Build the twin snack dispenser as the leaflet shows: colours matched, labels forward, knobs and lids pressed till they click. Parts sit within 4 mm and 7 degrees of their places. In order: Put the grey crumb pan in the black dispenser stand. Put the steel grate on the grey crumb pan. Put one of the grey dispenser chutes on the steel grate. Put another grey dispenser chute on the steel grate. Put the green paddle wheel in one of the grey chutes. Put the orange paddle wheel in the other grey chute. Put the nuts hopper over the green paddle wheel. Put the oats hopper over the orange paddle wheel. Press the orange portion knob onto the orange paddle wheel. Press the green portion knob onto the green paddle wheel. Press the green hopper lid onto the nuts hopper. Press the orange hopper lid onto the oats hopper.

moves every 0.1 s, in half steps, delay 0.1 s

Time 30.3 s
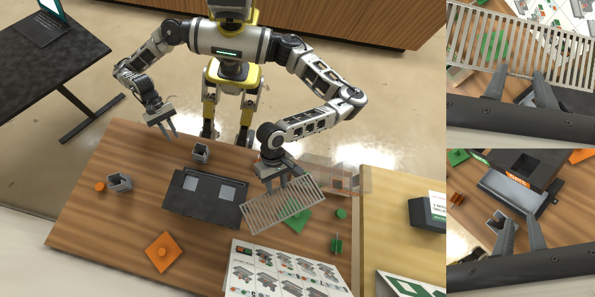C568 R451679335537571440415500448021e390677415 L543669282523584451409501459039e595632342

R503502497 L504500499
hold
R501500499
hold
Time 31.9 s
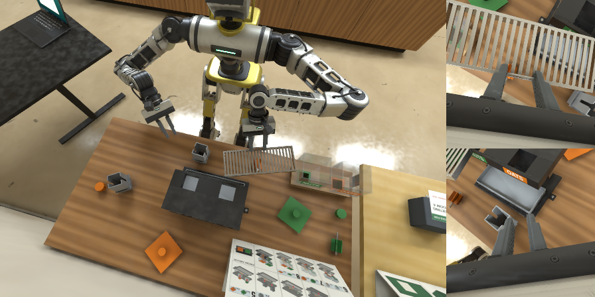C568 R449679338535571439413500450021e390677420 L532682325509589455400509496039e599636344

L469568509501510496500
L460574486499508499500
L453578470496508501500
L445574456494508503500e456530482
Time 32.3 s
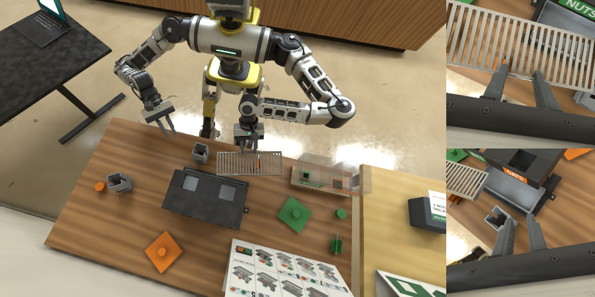C568 R449679338535571439413500450021e390677420 L524697325508589455401511503039e592643340

L438566449493508504500
L425552448492510509500
L415542449490514513500
L408532454490516513500
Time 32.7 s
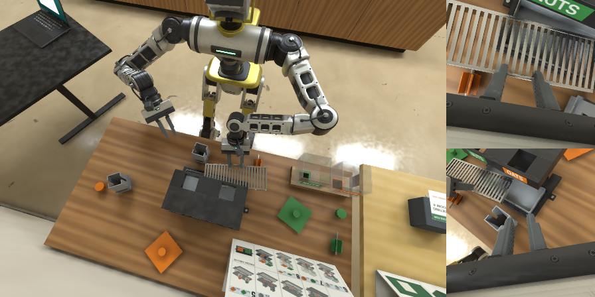C568 R449679338535571439413500450021e390678420 L510711315501587451401507510039e582650337

L407528461492518511500
L417524473493518507500
L433520482496516504500
L462510490497510503500
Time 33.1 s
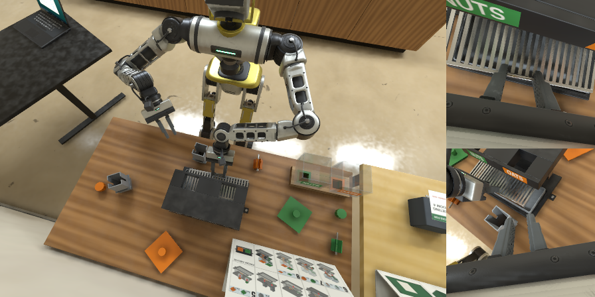C568 R449679338535571439413500450021e390678420 L494717308490584447402502521039e569655335

L487502496
hold
hold
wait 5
L500506500499500501500
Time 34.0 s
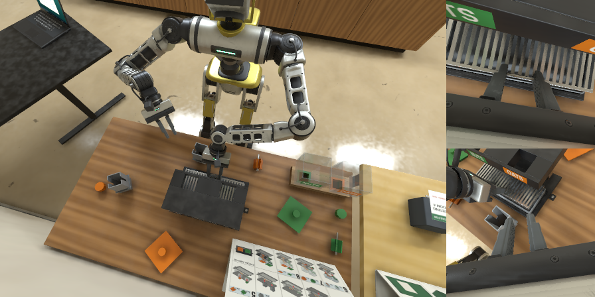C568 R449679338535571439413500450021e390678420 L489719307487584447403501525039e566656335

L500516500
L501522499
L500520500
L500520500499500501500
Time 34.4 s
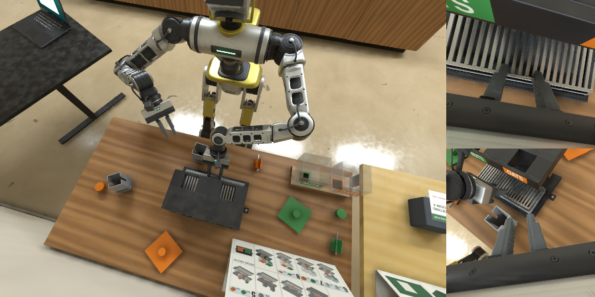C568 R449679338535571439413500450021e390678420 L489722306487584447403501525039e566657335

L500518500
L500510500
hold
hold
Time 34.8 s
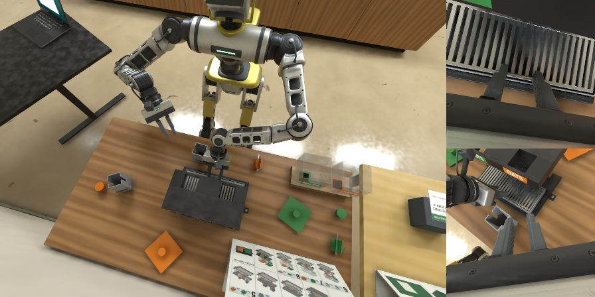C568 R449679338535571439413500450021e390678420 L489725306486583447403500525039e566659335

hold
L501500499500500500516
hold
hold
hold
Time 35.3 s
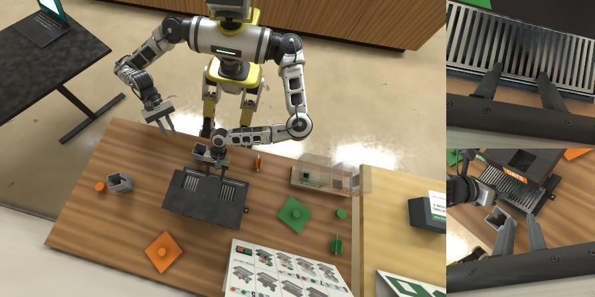C568 R449679338535571439413500450021e390678420 L489725306486583447403500525055e566659335

L501494507
L504478516
L507460524
L507446533
